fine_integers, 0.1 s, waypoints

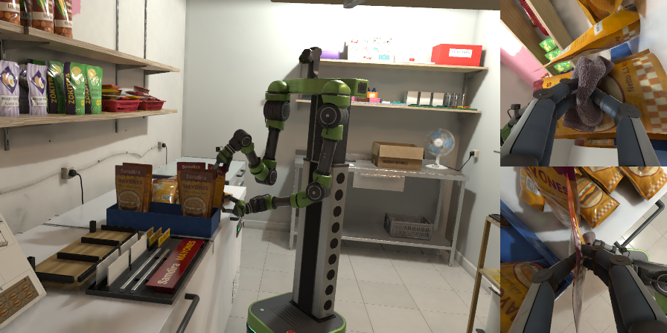R 470 -176 1077, 7 -42 -90, -99 -17 1, 0, tips 0 -9 147, 12 2 146, -12 4 148. L 442 -193 935, 81 -48 33, 51 31 -80, 0, tips 0 11 145, 12 -7 147, -12 -6 147. Base. Camera 1457 1576 1477, -55 -82 -17, -83 55 6
46987,-17602,107750,21550,-18111,4778,0,0,-876,14701,1152,210,14639,-1151,415,14774,44207,-19277,93535,-3243,13125,-13307,50,0,1129,14477,1151,-704,14737,-1151,-557,14707,0,0,0

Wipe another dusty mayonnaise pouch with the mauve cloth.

46935,-17467,108040,21673,-18020,4814,73,0,1245,13628,1152,-1091,14016,-1152,-1173,13990,43819,-17774,92279,-3072,13389,-13598,0,0,-1072,13285,1152,1318,13686,-1151,1288,13814,5,-4,0
